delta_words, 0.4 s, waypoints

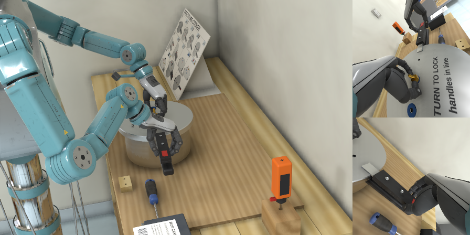R -96 836 1388, 0 100 0, 99 0 15, 27, tips 14 24 125, 21 65 125, 4 66 125. L -126 846 1633, 0 100 0, -73 0 69, 8, tips 22 -30 107, 22 -61 110, 7 -45 63. Base. Camera 994, -3 46 88, 100 7 0

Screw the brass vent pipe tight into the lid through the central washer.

R away 1 tipaway 0 close 15t503520494i500485495m500496498 L right 0 tipaway 0 close 8t500499500i500501500m500500500
